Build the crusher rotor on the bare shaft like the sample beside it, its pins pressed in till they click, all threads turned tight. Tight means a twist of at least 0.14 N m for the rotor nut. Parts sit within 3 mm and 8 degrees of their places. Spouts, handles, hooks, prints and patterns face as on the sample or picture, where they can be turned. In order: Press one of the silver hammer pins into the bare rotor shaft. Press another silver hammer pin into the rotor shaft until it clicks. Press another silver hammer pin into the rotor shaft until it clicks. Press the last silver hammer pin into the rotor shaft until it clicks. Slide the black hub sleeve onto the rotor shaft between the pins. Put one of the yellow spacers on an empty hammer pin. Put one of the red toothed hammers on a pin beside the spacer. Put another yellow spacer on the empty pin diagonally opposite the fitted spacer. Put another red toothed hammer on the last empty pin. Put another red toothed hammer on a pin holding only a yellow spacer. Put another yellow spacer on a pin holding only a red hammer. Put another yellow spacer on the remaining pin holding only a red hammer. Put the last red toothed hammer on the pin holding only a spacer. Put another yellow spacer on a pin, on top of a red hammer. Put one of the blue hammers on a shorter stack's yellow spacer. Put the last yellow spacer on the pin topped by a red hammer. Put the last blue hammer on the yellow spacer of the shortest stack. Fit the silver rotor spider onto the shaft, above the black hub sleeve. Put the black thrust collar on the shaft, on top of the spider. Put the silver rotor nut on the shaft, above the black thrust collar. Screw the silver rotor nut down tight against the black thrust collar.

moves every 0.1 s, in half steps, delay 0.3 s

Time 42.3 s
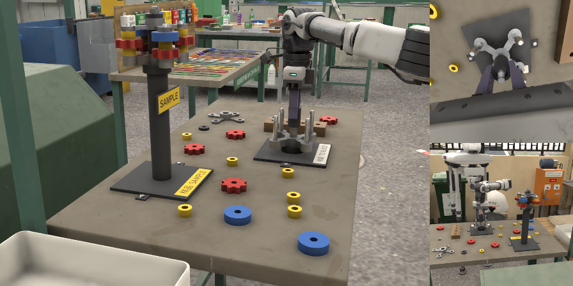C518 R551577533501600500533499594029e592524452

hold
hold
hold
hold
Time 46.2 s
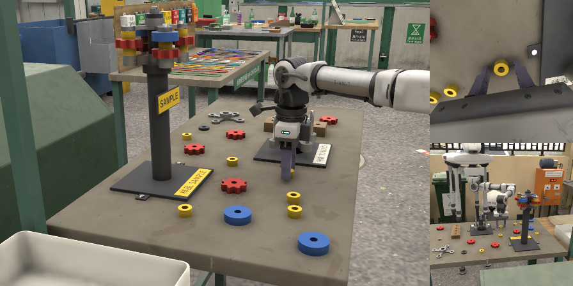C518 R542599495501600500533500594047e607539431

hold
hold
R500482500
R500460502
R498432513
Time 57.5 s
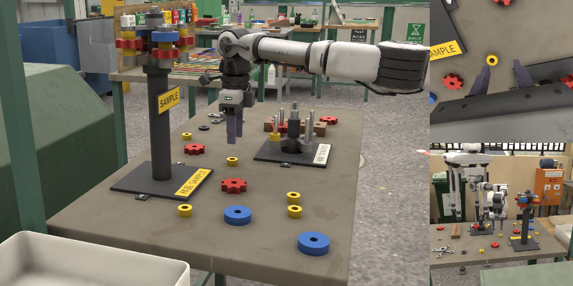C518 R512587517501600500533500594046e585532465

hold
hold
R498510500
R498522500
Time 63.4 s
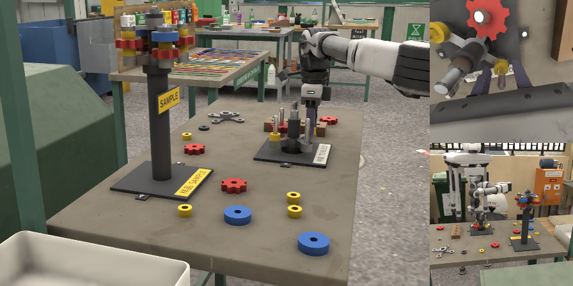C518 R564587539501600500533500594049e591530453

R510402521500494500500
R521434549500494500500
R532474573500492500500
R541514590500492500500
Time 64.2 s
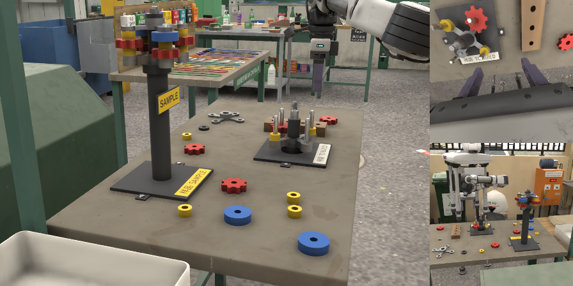C518 R571562553501600500525500597076e589515465

R542548594502492500500
R542548596500492500500
R544548594500492500500
R541552590502492502500
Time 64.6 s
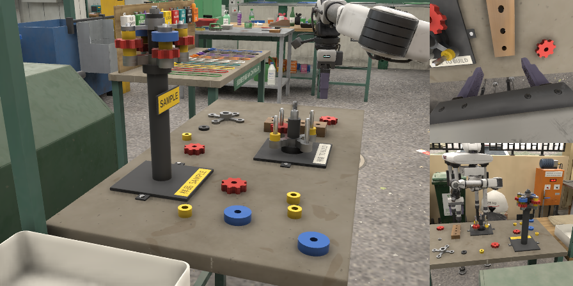C518 R580572573501600500520500598076e584518482

R538558583502494502500
R525560560500496500500
R515556536500496500500
R507534515
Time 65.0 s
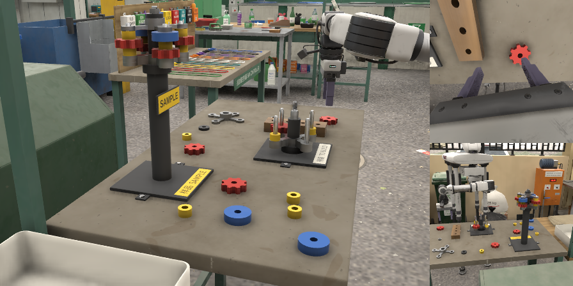C518 R589582592501600500514500599076e582522502

R503512506
hold
hold
R500510498
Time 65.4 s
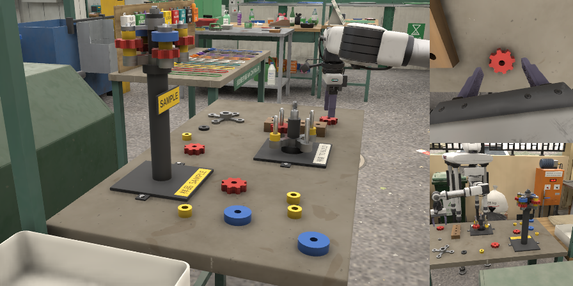C518 R593593601501600500511500599076e582527511

R500520498
R500528498
R500528500500498500471
R500520500
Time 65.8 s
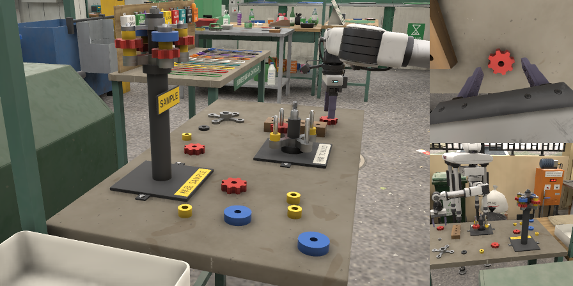C518 R593594601501600500511500599076e582528511

R500512500
hold
hold
R500500500500500500490
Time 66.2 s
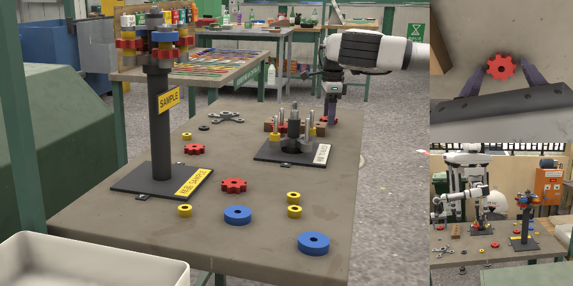C518 R593599601501600500510500599066e582530512

R500500500500500500490
R500500500500500500490
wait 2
R500482498500502500500
R499462492
R497438472500504500500
R496424448500506500500
R493432418500508500500
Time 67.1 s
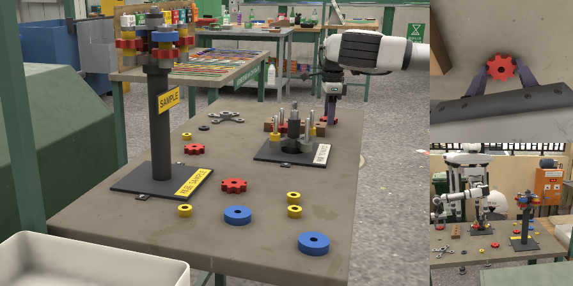C518 R593598601501600500510500599055e582530511

R494448399500508500500
R490462390500508498500
R488466388500508498500
R481468388498506500500
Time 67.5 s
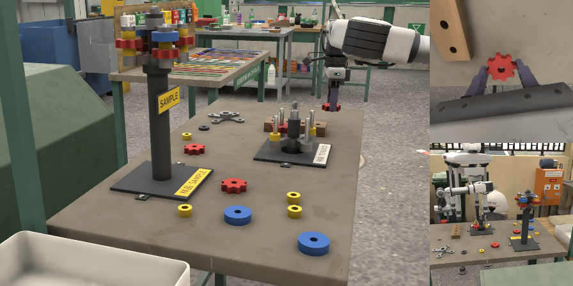C518 R592585591500600500515500599055e582523501

R475470389498506500500
R464470393500508500500
R454468395500508498500
R445468400498508498500
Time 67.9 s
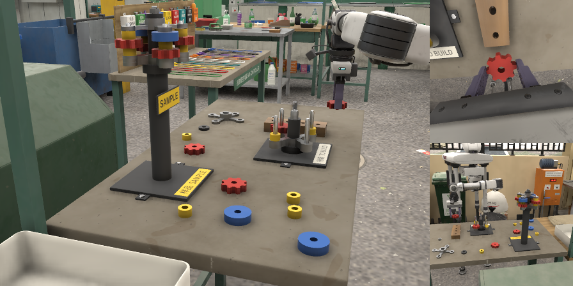C518 R589578568501600500520499598055e584519477

R438468406498508500500
R433470411500508500500
R427472412500506500500
R426480416498506500500
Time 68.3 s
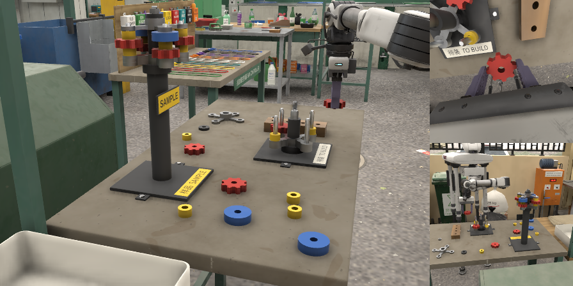C518 R580571546501600500525499597055e591518456

R431492423498506500500
R451514444500506500500
R472530469500504502500
R490524488
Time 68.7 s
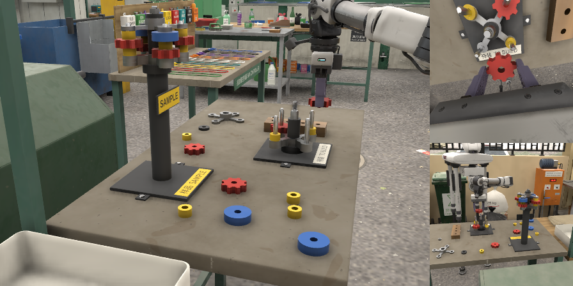C518 R565566528501600500530499595055e598519445

hold
hold
hold
R500508502
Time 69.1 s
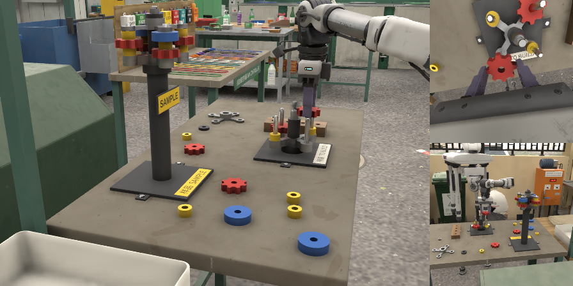C518 R558570520501600500533499594055e600523441

R500518502
R500530502
R500536502
R500546500
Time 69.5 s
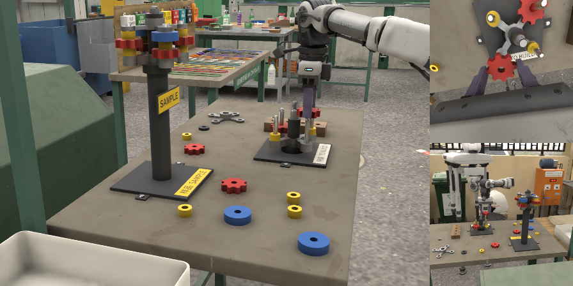C518 R558571520501600500533500594055e600523441

R500554500
R500550500
R500540500500500500510
R500524500500500500505
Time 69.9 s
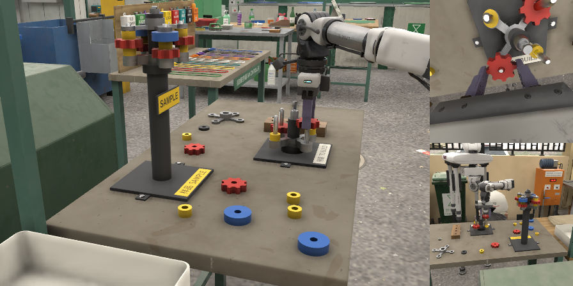C518 R558579521501600500533500594055e600527440

R500512500500500500508
hold
hold
hold
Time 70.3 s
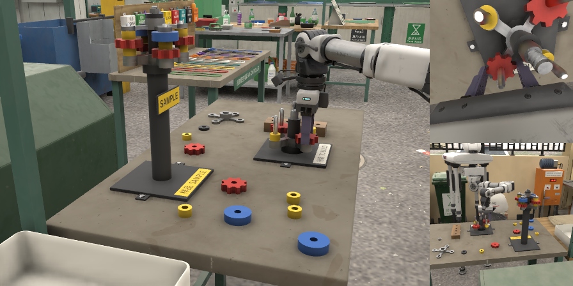C518 R558587521501600500533499594058e599531440

hold
hold
R500482500500498500512
R500460498500496500500
R500432498500488500500
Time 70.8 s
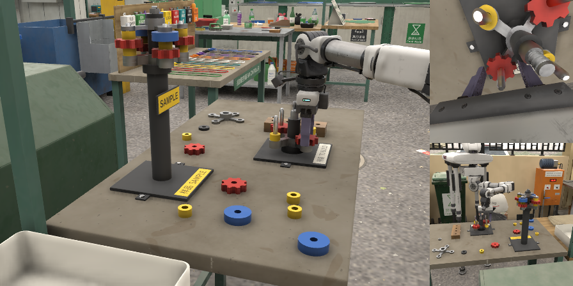C518 R558588521501600500533499594063e599531440

R497416494500482500500
R483418475500480500500
R469436451500480498500
R452474429500478498500
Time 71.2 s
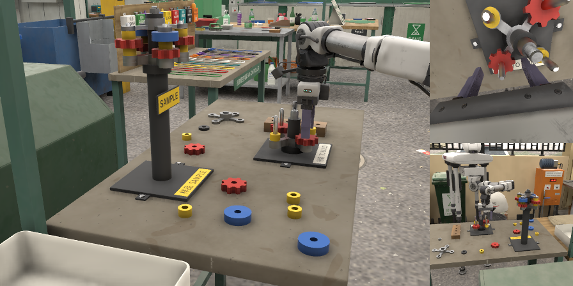C518 R558582520501600500531500595075e600527440

R442508419498476500500
R435530414498476500500
R432536419500478500500
R427540424500476500500
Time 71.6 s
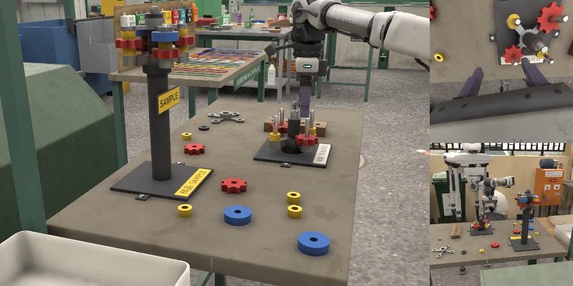C518 R552567512501600500515500599075e603521438

R422540431500476500500
R415540438498476502500
R413540445498478502500
R413546449498478500500
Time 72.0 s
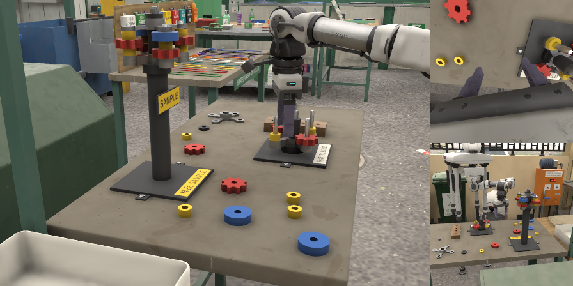C518 R537574495502600500497500600075e604525435

R419552456500478500500
R439556468500480502500
R464552482498486502500
R484532493498492502500
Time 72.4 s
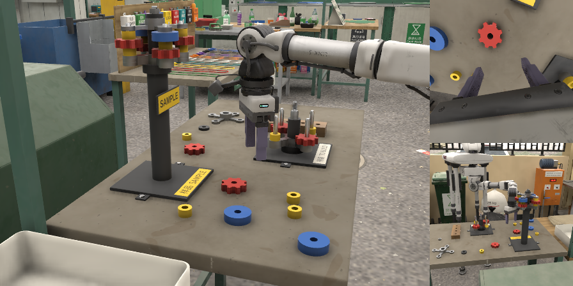C518 R519583483502600500481500598075e599530441

R494512499
hold
hold
R498510502
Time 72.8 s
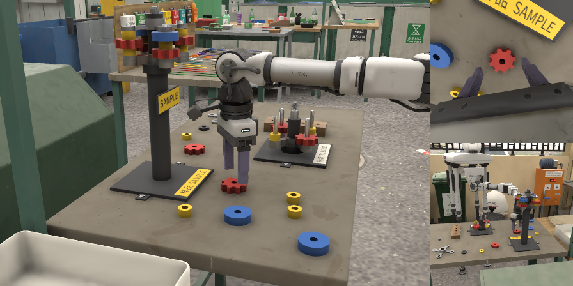C518 R511593478501600500470500595075e595535446

R498520502
R498528502
R498528502500500500472
R500522500
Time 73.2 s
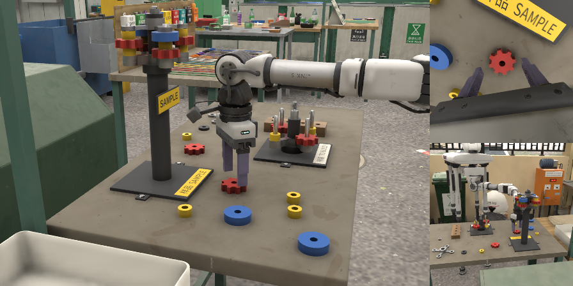C518 R510593478501600500470500595075e595535446

R500512500
hold
hold
R500500500500500500485
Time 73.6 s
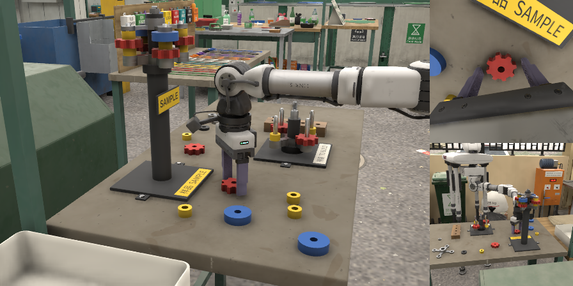C518 R510599478501600500470500595075e594538446

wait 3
R500484502500504500500
R503466508500508500500
R515446524500514500500
R526436542500520500500
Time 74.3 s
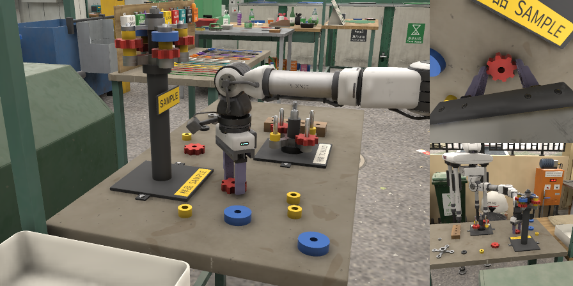C518 R510599478501600500470500595055e594538446

R536436563500526500500
R542440576500528500500
R545446581502528500500
R548450583502528500500
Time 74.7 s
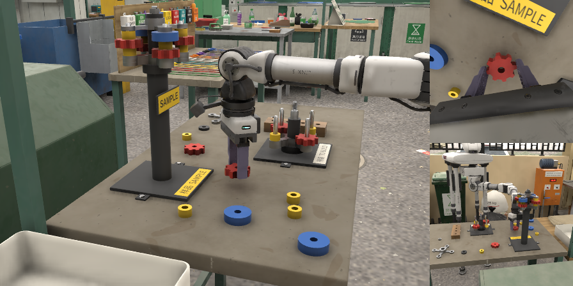C518 R513590483501600500479500598055e595533446

R548452583500528500500
R548452583500528500500
R548452583500528498500e488484525
R547454581502526498500
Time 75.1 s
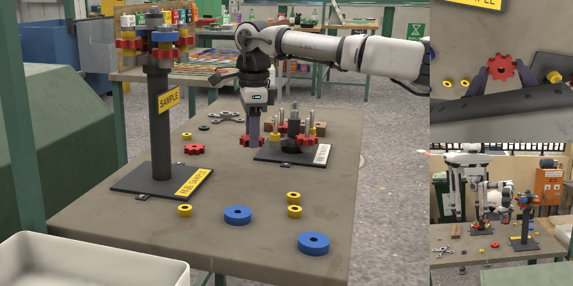C518 R522579499501600500499500600055e596527446

R547466579502526500500
R542482572500522500500
R530504551500518500500
R515522528500512500500
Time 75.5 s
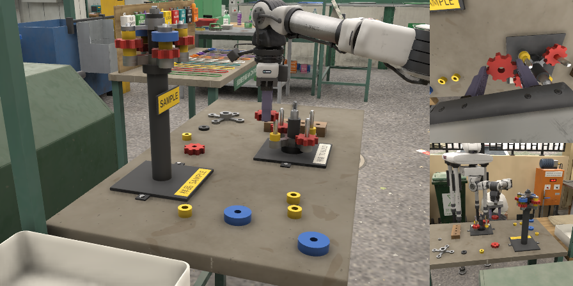C518 R532569516501600500519500598055e593523451

R506520509
hold
hold
hold
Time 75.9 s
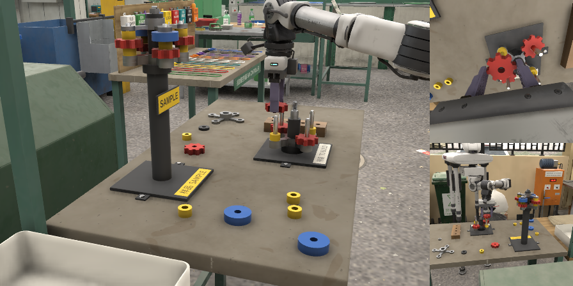C518 R539568527501600499532500595055e592523454

hold
hold
R500498498
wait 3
R498510500
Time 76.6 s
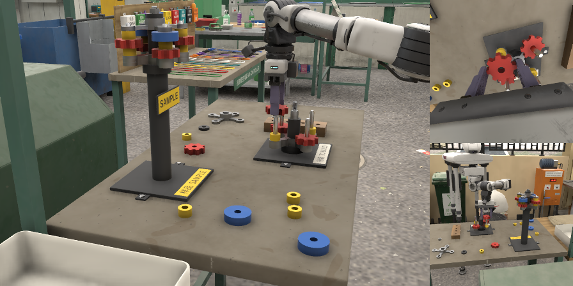C518 R539570527501600500533500594055e591523454

R498522500
R498536500
R500544500
R500548500
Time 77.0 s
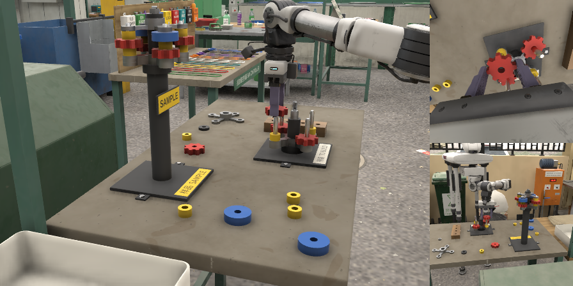C518 R539572527501600500533500594055e591524454

R500546500500500500510
R500530500500500500505
R500512500500500500508
hold
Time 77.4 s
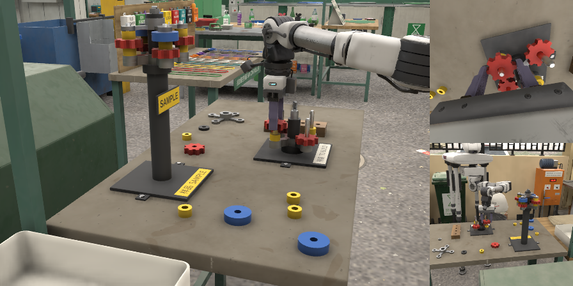C518 R539581527501600500533500594055e591528453

hold
hold
hold
hold
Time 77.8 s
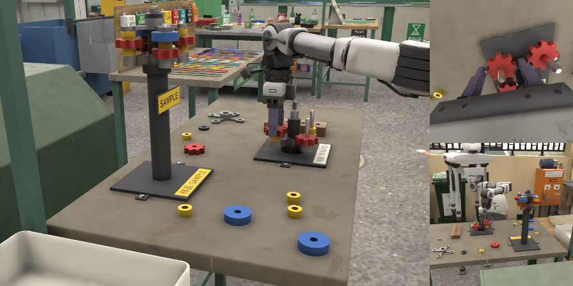C518 R539584527501600500533500594061e591530453

R500482500500500500483
R500462500
R500432498500498500500
R501414492500496500500
R502418467500494500500
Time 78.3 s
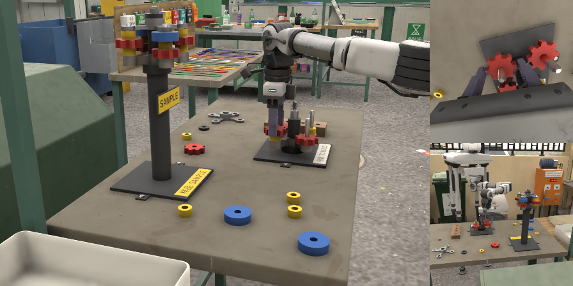C518 R539583527501600500533500594063e591529453

R501440441500494500500
R503480414500494500500
R502516398500494498500
R501538392500494498500
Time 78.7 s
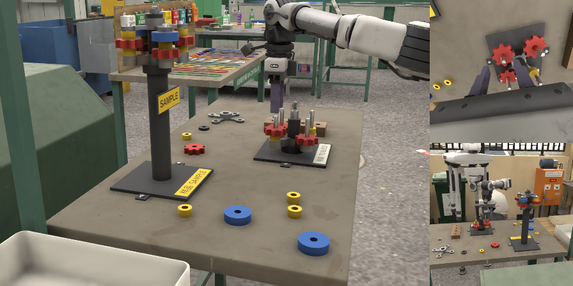C518 R539567524501600500530500595046e593522453

R501542394500494500500
R503544394500494500500
R503544396500494500500
R503544396500494500500
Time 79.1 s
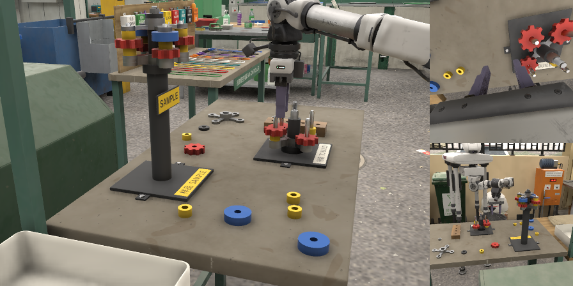C518 R539568505501600500526500597046e601523440

R503546396500492500500
R502552398498492500500
R501556408498494500500
R502558433500496500500
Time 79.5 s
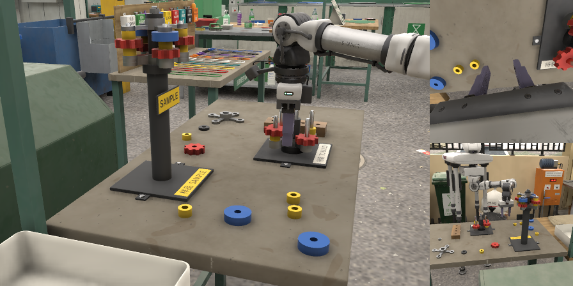C518 R539577483501600500522499598046e611528428

R501554459500496500500
R501534484
R499512496
hold
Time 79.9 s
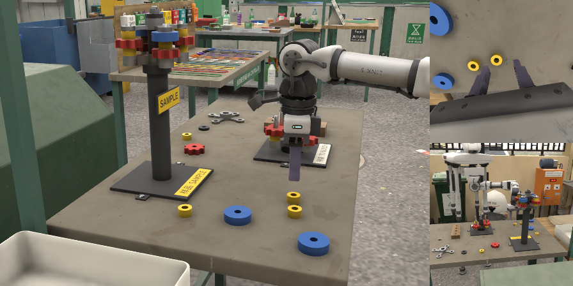C518 R540588464501600500517500598046e619534421

hold
hold
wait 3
R500510502
R500520502
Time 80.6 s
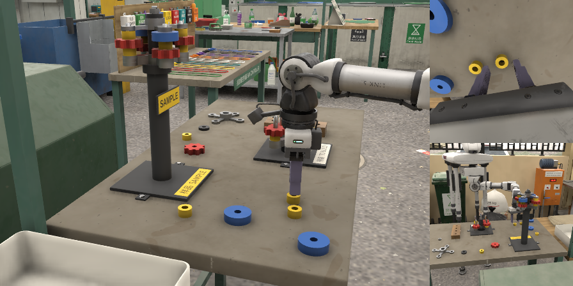C518 R540593462501600500517500599046e620536420

R498528502
R498530500500500500472
R500522500
R500512500
hold
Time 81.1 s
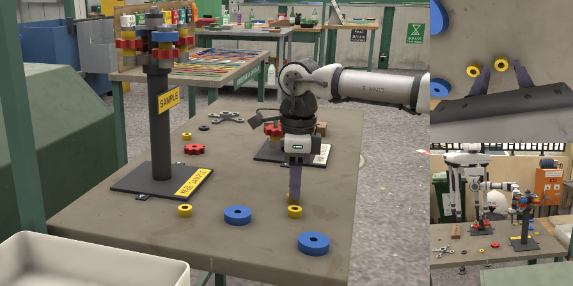C518 R540596463501600500517500599046e620538420

R500502500
R500502500500500500490
hold
hold
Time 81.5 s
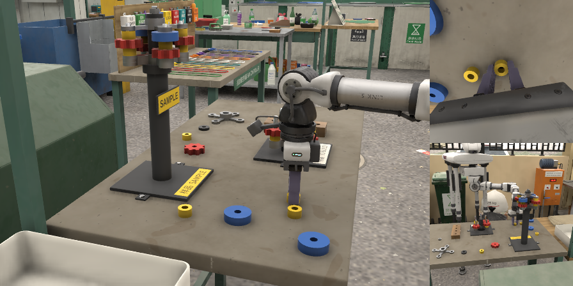C518 R539599463501600500516500599024e620539420

hold
R500484502
R500466510500502500500
R496446535500504500500
R493438562500504500500
R489442585500506498500e457478534
R487450598500506500500
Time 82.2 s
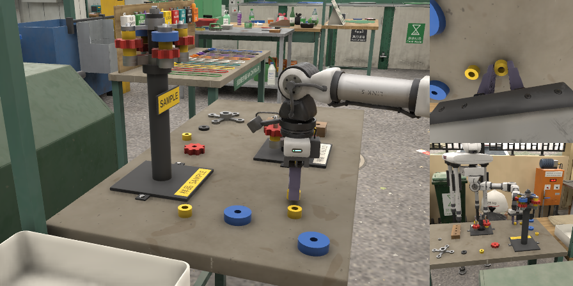C518 R539596463501600500517500599024e619538421

R489456604500506500500
R493458605500506500500
R497460604
R499460606500504500500
